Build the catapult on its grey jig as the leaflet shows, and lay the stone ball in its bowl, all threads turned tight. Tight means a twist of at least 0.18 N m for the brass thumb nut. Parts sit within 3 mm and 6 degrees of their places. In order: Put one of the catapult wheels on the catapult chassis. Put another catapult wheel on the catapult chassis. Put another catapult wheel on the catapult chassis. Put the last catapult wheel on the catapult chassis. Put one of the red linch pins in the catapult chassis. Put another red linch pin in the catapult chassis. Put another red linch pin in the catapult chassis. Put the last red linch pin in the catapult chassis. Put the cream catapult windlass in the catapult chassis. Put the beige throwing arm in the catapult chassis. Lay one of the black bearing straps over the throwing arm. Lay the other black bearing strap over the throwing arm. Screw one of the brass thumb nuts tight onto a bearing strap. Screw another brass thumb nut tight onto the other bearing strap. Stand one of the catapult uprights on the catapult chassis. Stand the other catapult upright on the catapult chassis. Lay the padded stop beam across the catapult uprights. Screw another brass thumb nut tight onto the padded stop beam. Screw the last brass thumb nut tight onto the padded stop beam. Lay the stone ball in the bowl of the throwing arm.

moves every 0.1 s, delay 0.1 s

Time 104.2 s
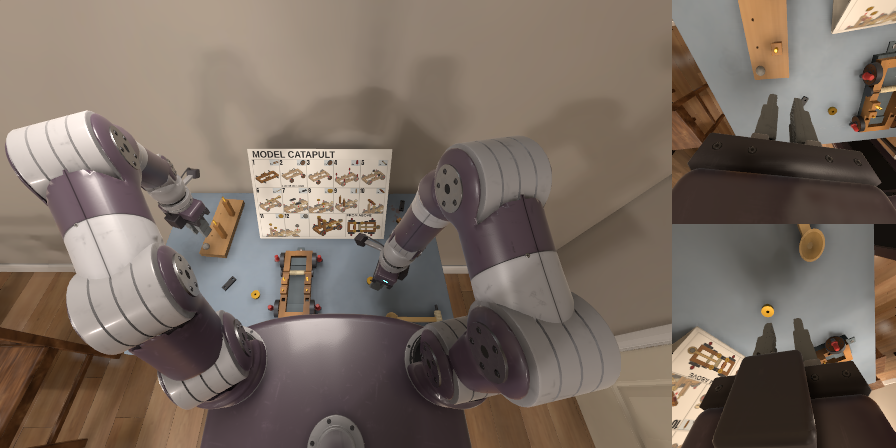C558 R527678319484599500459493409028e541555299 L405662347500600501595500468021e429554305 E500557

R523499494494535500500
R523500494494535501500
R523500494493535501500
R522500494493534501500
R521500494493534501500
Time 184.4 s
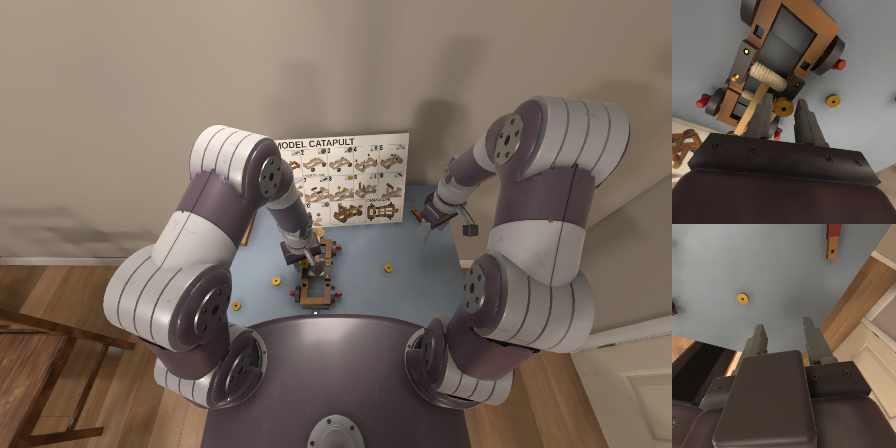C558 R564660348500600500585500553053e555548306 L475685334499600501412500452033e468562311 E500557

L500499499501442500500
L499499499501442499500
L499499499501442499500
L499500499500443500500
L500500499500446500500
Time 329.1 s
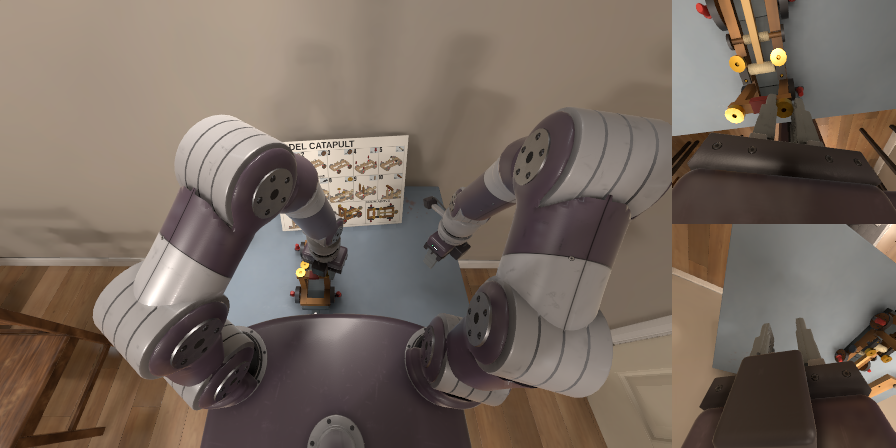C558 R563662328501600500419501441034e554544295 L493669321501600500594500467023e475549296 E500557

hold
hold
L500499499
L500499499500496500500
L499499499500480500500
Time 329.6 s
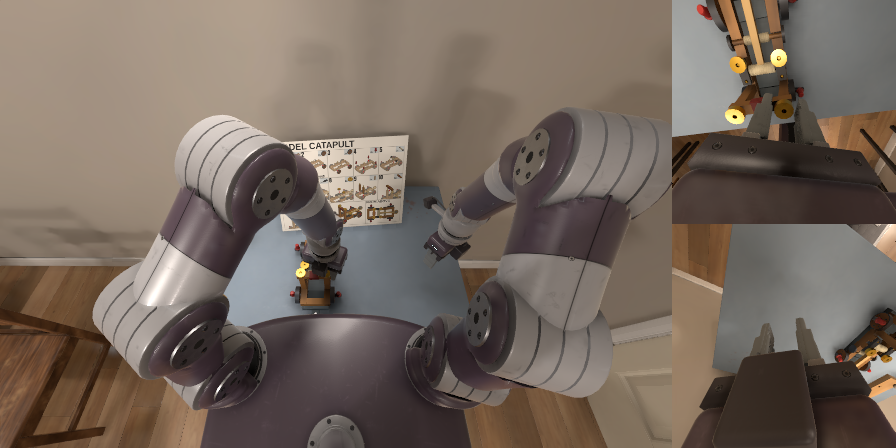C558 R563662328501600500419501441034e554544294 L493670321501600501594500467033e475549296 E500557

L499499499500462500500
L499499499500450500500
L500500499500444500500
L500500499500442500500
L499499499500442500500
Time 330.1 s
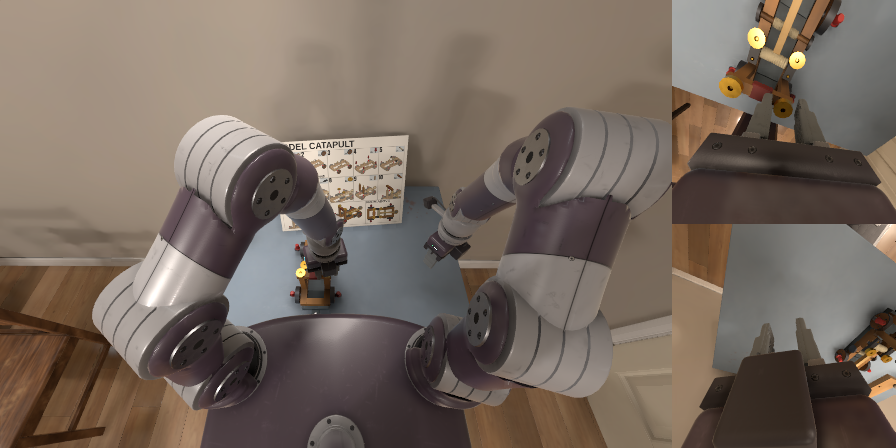C558 R563662328501600500419501441034e554544295 L493669321500600501593499537033e475549296 E500557

L499499500500443499500
L499499500500442499500
L499499499500442500500
L500499499500442500500
L500500499500442500500
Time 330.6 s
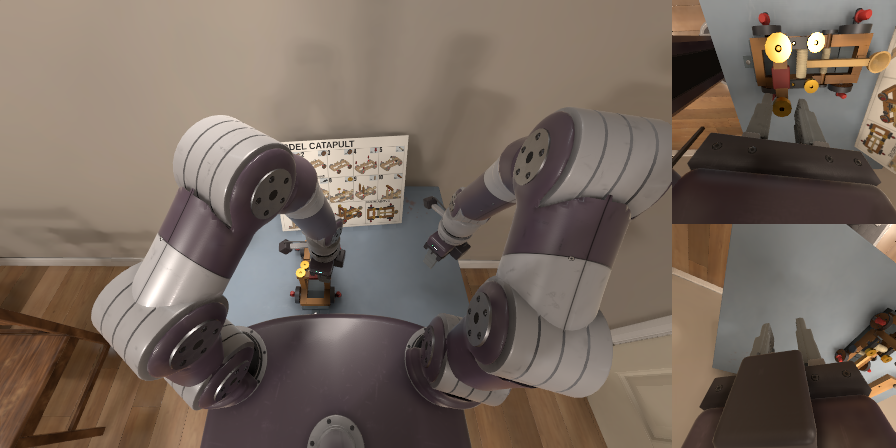C558 R563662328501600500419501441034e554544295 L493669321501600501511499599033e475549296 E500557

L500500499500442500500
L499499499500442499500
L499499499500442499500
L499500499499442500500
L500500499499442500500
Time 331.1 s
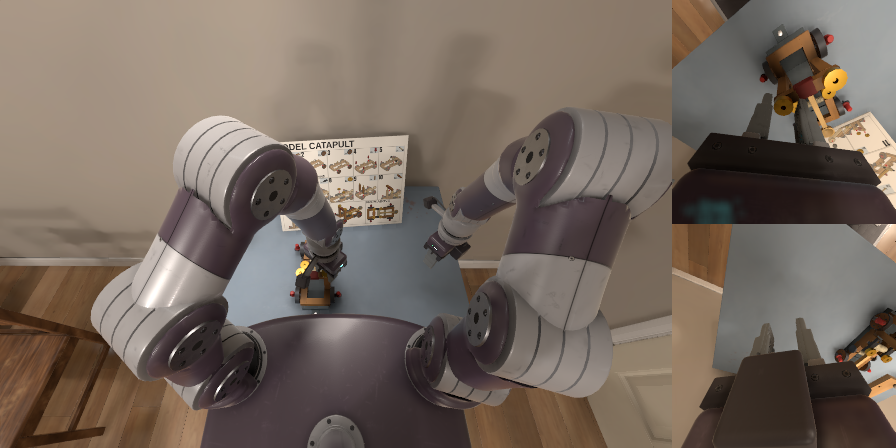C558 R563662328501600500419501441034e554544295 L493669321501600501417500556033e475549296 E500557

L500499500500442500500
L500499500500443499500
L499499499500442499500
L499499499500442500500
L499499499500443500500
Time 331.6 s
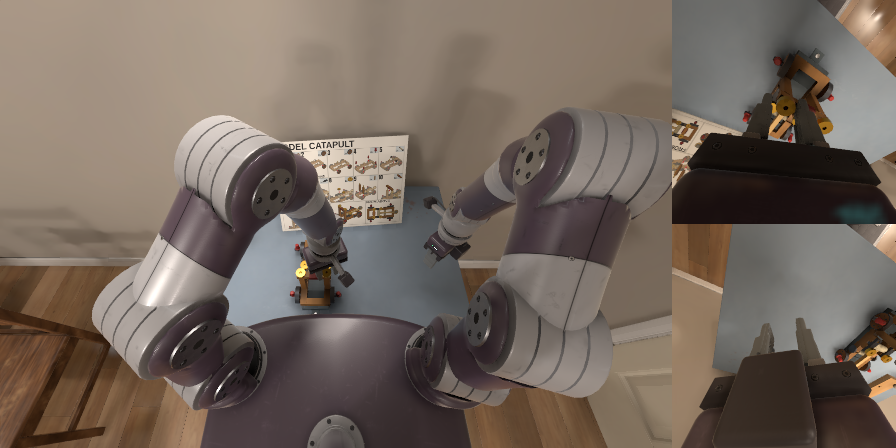C558 R563662328501600500419501441034e554544295 L493669321501600500412501452033e475549296 E500557

L500500499500443500500
L500500499500442500500
L499499499500442500500
L499499499500447500500
L499500499500454500500
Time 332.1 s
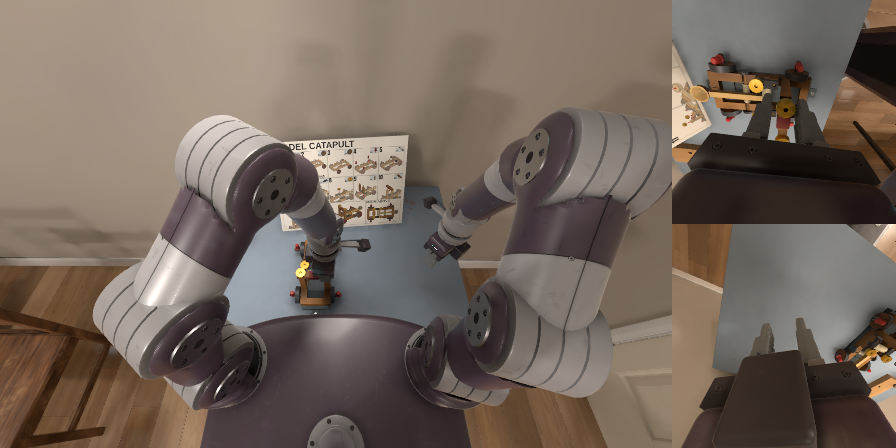C558 R563662328501600500419501441034e554544294 L493669321500600500501500400033e475549296 E500557

L500500499501472500500
L500499499501491500467
L499499499500499500500
hold
hold
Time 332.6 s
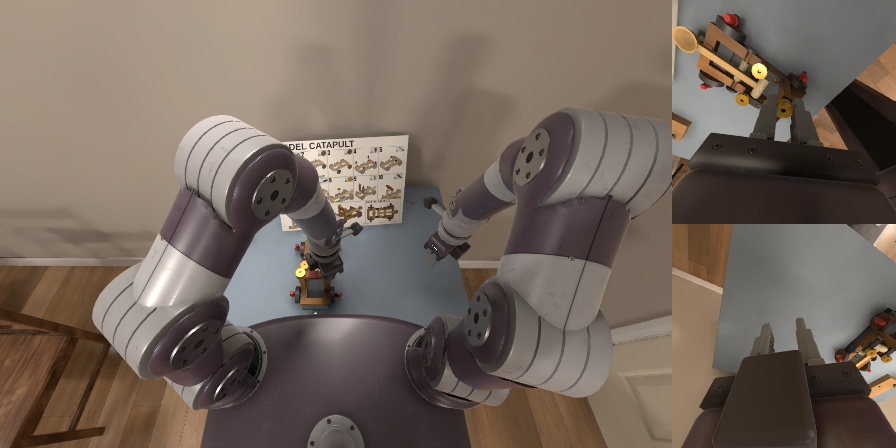C558 R563662328501600500419501441034e554544295 L493669321500600501544501410023e475549296 E500557

L499499499500504500500
L499500499500520500500
L499500499500538500500
L499500499500550500500
L499500499500555501500
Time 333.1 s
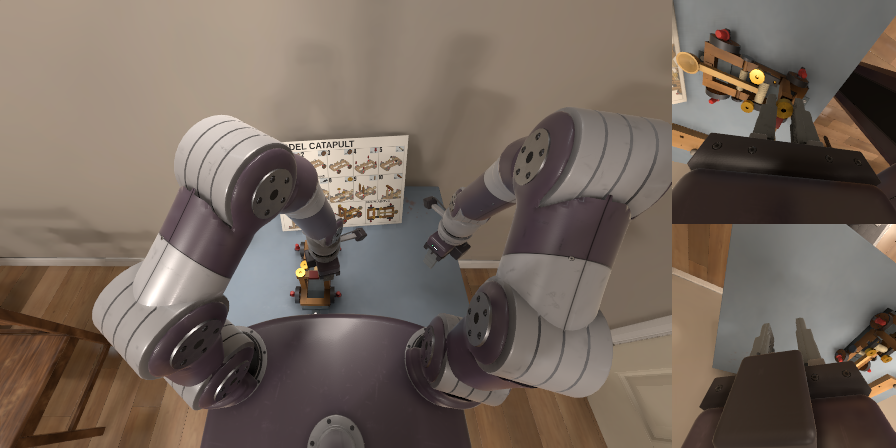C558 R563662328500600500419501441034e554544295 L493669321501600501516501401023e475549296 E500557

L499500500501558501500
L499500500501559500500
L499500500500558500500
L499500500500558500500
L499500500501558500500
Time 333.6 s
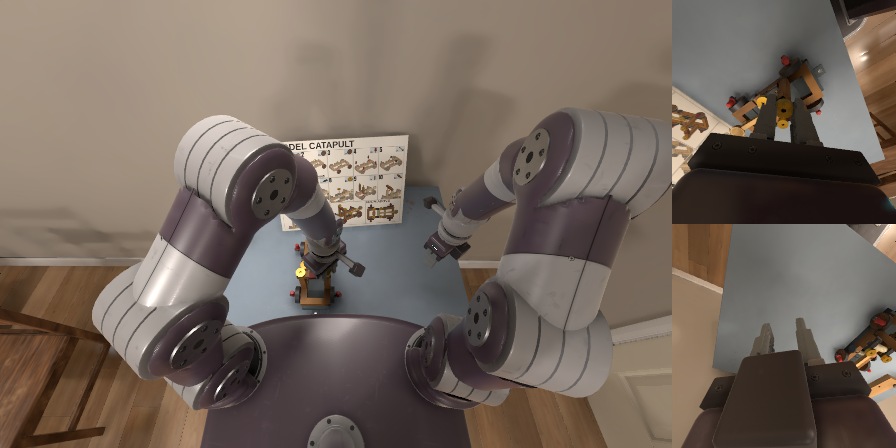C558 R563662328501600500419501441034e554544295 L493669321501600500421501438023e475549296 E500557

L499500500501558501500
L500500500501558501500
L499500500501558500500
L499500500501559500500
L499500500501558501500
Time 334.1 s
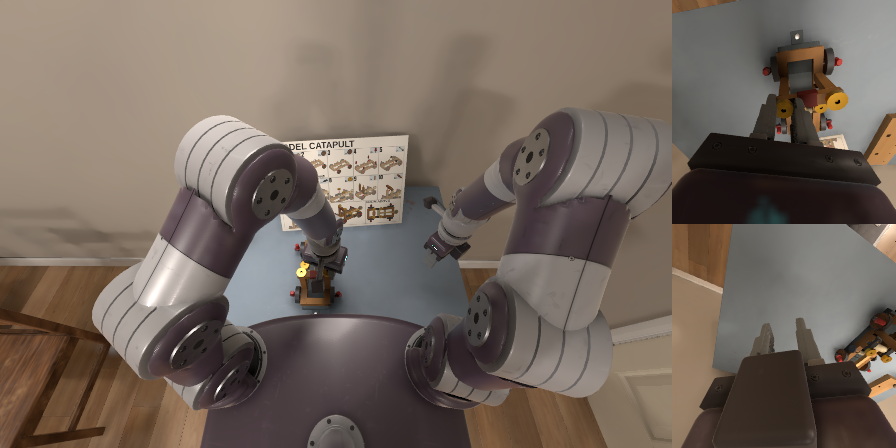C558 R563662328501600500419501441034e554544295 L493670321501600501409501542023e475549296 E500557

L499500500501558501500
L499500501501557501500
L499500501501558501500
L499500500501559500500
L499500500501558500500
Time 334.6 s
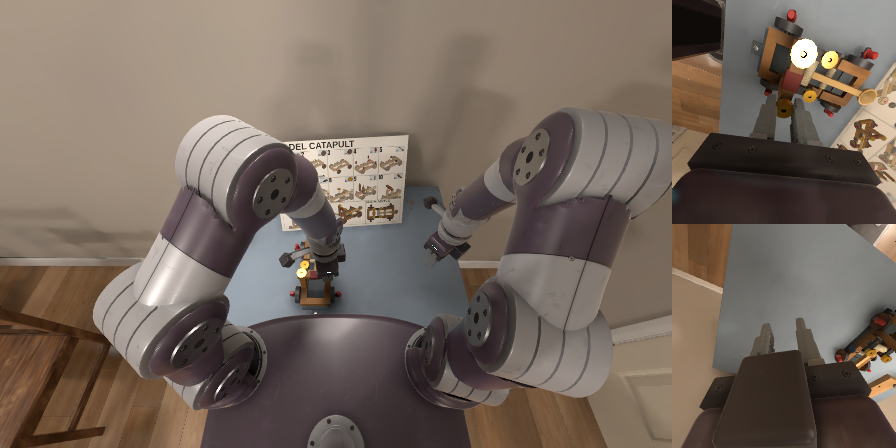C558 R563662328501600500419501441034e554544295 L493670321500600500494500600023e475549297 E500557

L499500500501558500500
L500500500501558500500
L500500500501557500500
L499500500501558500500
L499500500501557499500
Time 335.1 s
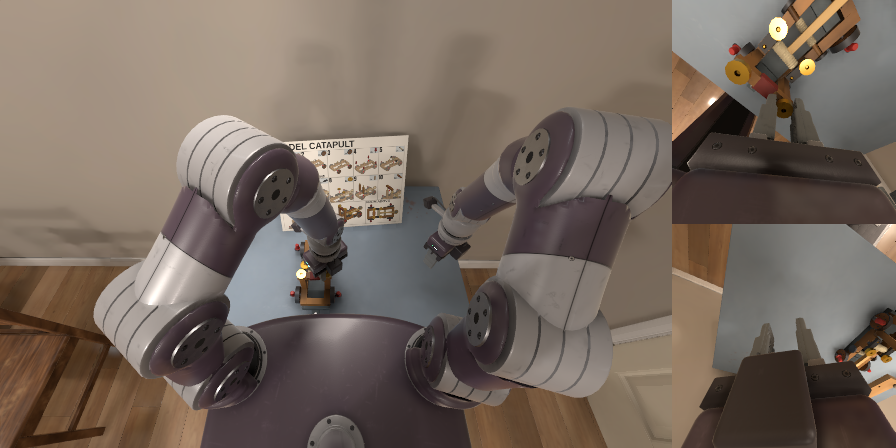C558 R563662328501600500419501441034e554544295 L493670321500600500586500551023e476549297 E500557

L499500500501553499500
L499500500501546500500
L500500500501528500500
L500500500501510500500
hold
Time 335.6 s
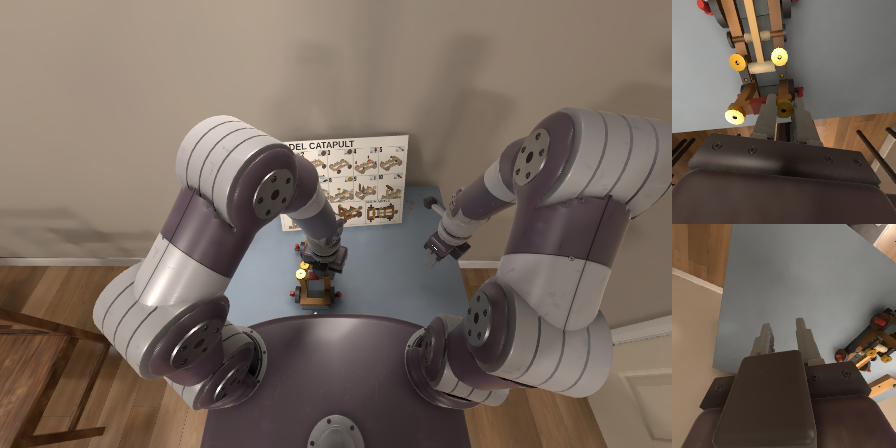C558 R563662328501600500419501441034e554544295 L493670321500600500595500468023e475549296 E500557

hold
L499500500500500500510
hold
hold
hold
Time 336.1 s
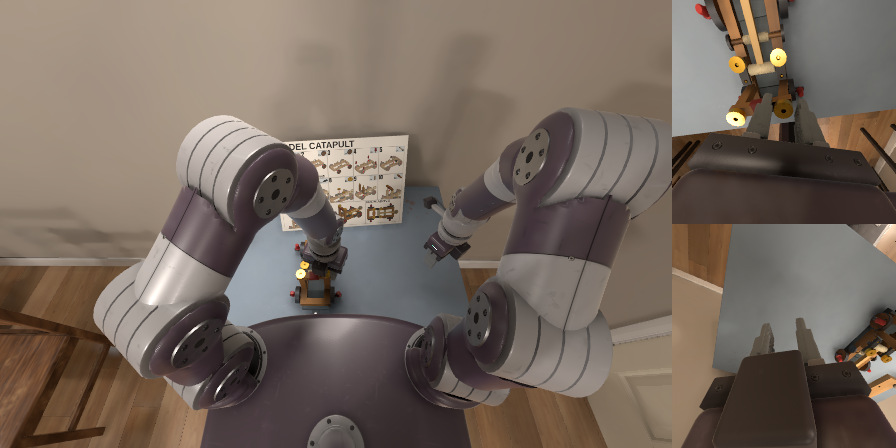C558 R563662328501600500419501441034e554544295 L493670321500600500594500467033e475549297 E500557

L499499499501489500500
L499499499501470500500
L500499499500455500500
L500499499500447500500
L499499499500443500500
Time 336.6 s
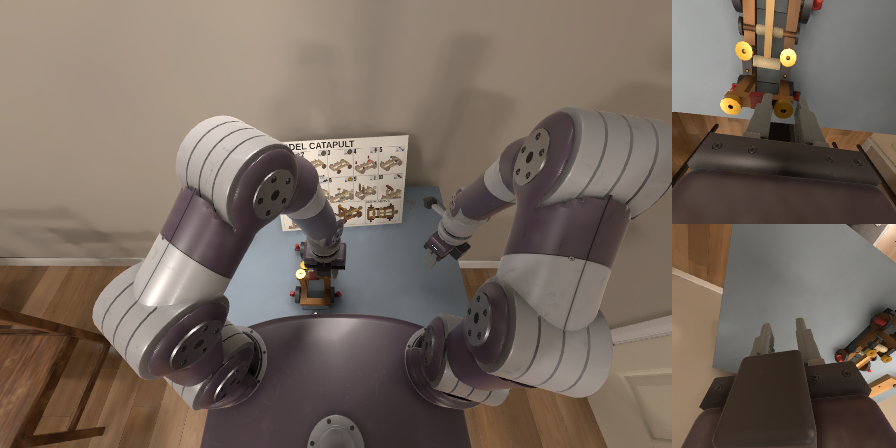C558 R563662328501600500419501441034e554544295 L493670321500600501600500505033e476549296 E500557

L499500499500442499500
L499500499500442499500
L500499499500443500500
L500499500500443500500
L500499500500443500500
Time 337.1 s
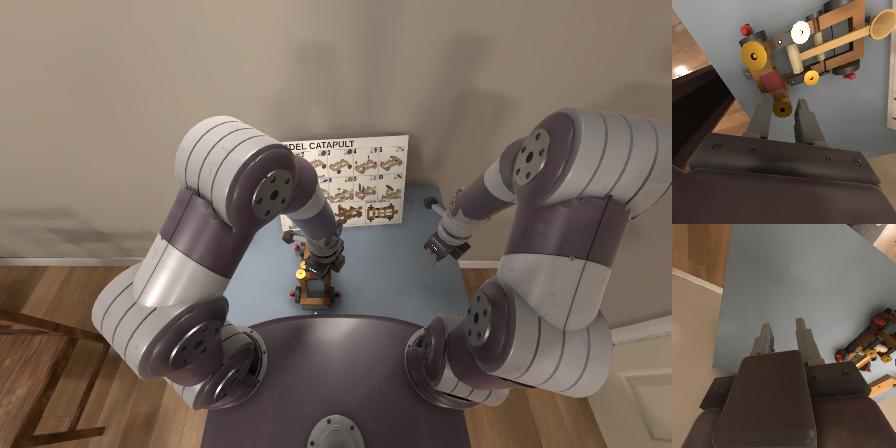C558 R563662328501600500419501441034e554544295 L493670321501600501542499591033e475549296 E500557

L499500499500442500500
L499500499500442500500
L499499499500442499500
L500499499500442499500
L500499499499442500500
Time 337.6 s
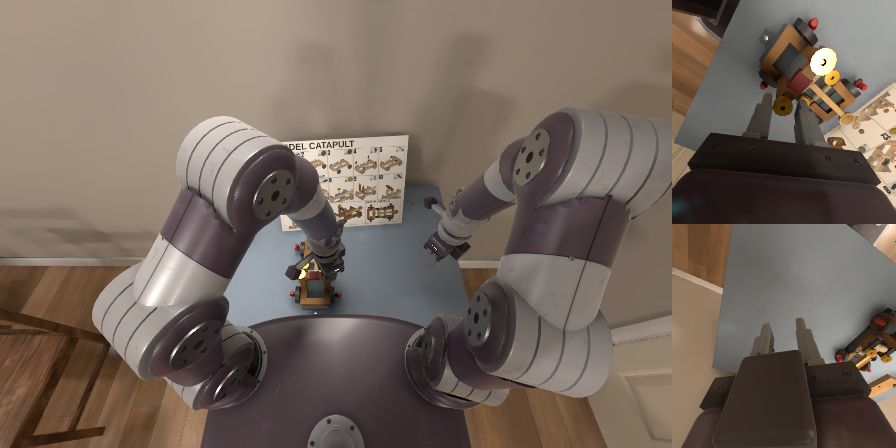C558 R563662328501600500419501441034e554544295 L493670321500600501440499580033e475549296 E500557

L499499499499442500500
L499500499500442500500
L499500499500442500500
L500499499500442499500
L500499499500443499500
